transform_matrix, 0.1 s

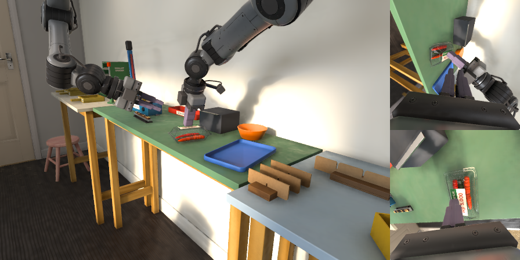R 335 126 64, 9 36 -93, -22 -90 -37, 0. L 232 148 130, 86 -32 -40, 39 -10 91, 10. Base. Camera -158 -547 276, 59 76 -28, 79 -61 1
right matrix: 0.972 -0.217 0.091 0.335 -0.236 -0.903 0.359 0.126 0.004 -0.371 -0.929 0.064; gripper: 0.000
left matrix: 0.332 0.393 0.857 0.232 0.942 -0.095 -0.321 0.148 -0.045 0.915 -0.402 0.130; gripper: 0.010
base: 0.000 0.000 0.000

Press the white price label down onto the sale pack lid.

right matrix: 0.972 -0.218 0.090 0.320 -0.236 -0.902 0.360 0.130 0.003 -0.372 -0.928 0.071
left matrix: 0.333 0.394 0.857 0.232 0.942 -0.095 -0.323 0.148 -0.046 0.914 -0.403 0.130
